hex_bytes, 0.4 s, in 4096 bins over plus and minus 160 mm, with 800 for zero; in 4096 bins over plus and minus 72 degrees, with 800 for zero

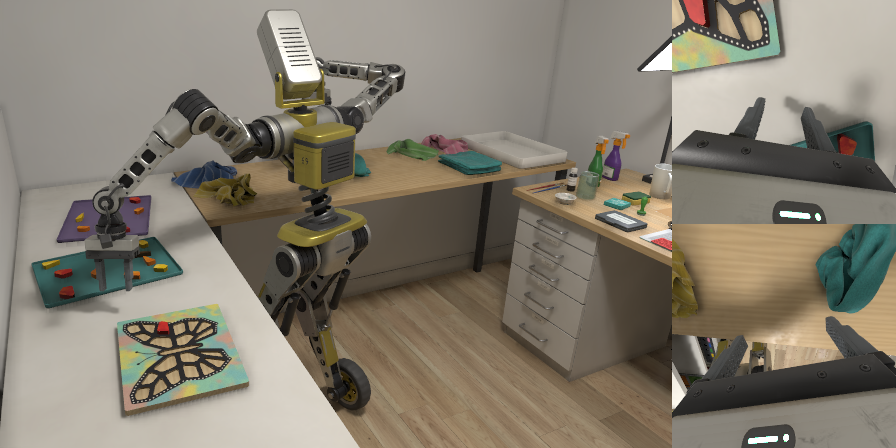R -70 492 2159, 0 100 0, 70 0 72, 110. L -522 677 1188, 0 98 -17, -100 0 -1, 52. Base. Camera 750, 1 39 92, 100 -1 0

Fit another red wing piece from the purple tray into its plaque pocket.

80080080080080080000042FBD67507BA7FD98D880800800800
